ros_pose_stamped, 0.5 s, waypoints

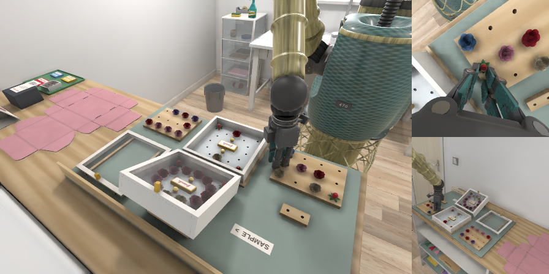R 649 -57 48, -7 6 -100, 64 77 0, 17. Base. Camera 1130 94 528, -56 -53 -64, -67 74 -4
pose: {position: {x: 0.6493, y: -0.0569, z: 0.0478}, orientation: {x: -0.341, y: -0.939, z: -0.014, w: 0.044}}
gripper: {position: 0.0167}
base: {forward: 0.0000, left: 0.0000, turn_left: 0.000}

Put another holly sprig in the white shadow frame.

pose: {position: {x: 0.6496, y: -0.0572, z: 0.0528}, orientation: {x: -0.341, y: -0.939, z: -0.014, w: 0.044}}
gripper: {position: 0.0127}
